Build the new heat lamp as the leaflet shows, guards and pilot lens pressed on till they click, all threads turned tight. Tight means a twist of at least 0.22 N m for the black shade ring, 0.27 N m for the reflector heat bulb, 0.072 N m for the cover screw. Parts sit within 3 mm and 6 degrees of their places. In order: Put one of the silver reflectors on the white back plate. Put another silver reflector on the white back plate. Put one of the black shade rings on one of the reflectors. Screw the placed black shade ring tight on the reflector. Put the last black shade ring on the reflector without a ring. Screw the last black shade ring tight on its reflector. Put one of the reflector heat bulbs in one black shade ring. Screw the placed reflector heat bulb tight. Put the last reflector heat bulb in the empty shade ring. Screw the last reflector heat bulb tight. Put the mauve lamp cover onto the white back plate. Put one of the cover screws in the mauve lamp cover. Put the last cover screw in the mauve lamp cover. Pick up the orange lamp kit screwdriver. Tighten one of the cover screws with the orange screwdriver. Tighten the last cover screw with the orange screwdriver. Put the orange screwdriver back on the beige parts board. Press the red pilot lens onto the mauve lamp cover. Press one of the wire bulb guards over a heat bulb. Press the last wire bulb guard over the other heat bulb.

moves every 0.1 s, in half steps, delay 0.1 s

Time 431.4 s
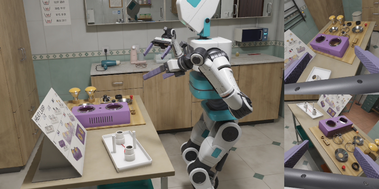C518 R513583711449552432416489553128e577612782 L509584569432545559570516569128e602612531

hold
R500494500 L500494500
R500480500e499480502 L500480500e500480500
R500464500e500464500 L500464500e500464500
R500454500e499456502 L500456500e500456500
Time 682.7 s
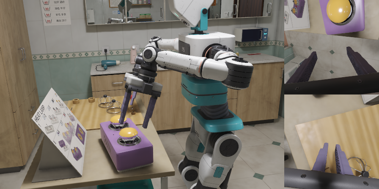C518 R473639631469590468408481534020e523562720 L485608484470594483589534529085e569556457

R531510587479526492500
R529508584481524493500
R526508580481522493500
R520508563485518496500
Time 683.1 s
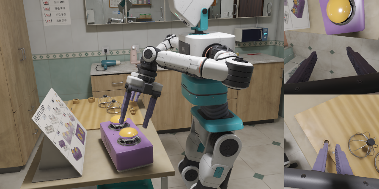C518 R480641650467586460416492554020e550560730 L485608484470594483589534529085e569556457

R515506545490514497500
R508502523
R502500507499502498500
hold
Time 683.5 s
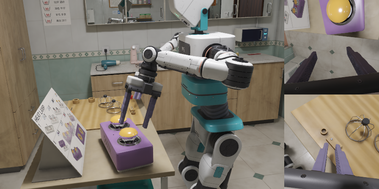C518 R483642660464583457422499563020e563558731 L485608484470594483589534529085e569556457

hold
R488512482
R476524467
R471534463
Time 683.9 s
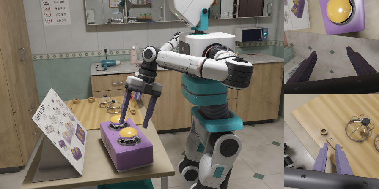C518 R482644658465583456422500563020e557559731 L485608484469594483589534529085e569556457

R473538468
R481534476 L500500500
R489526487
R494518490
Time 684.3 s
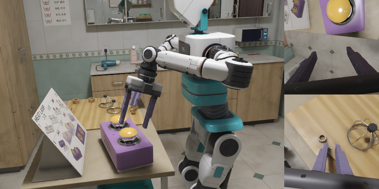C518 R477651652465583457422500563020e548562729 L485608484470594483589534529085e569556457

R494514492
hold
hold
R500500500500498500480
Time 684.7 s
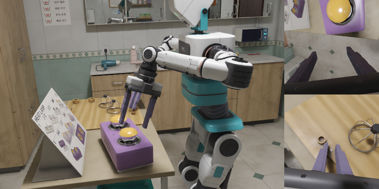C518 R476654650465583457422500563020e545563729 L485608484470594483589534529085e569556457

hold
hold
hold
hold
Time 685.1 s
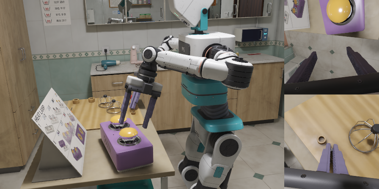C518 R476654650465583456422500562008e545563729 L485608484470594483589534529085e569556457

hold
R500480500
R499460496
R497452474
R491456448500498500500
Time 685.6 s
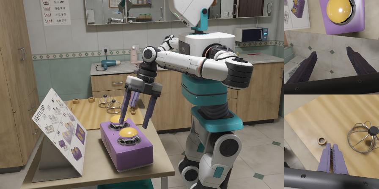C518 R476649650465583456422500562008e546562729 L485608484470594483589534529085e569556457

R487456424500494500500e440498484
R485454411500494500500
R484450407500494500500
R486450405500494500500
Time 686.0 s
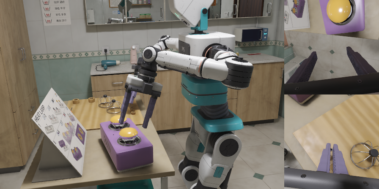C518 R473638632467583455420500559008e530562723 L485608484470594483589534529085e569556457

R488450408499494502500
R488450408498494501500e421484446
R488450408498494499500
R486448407500494500500
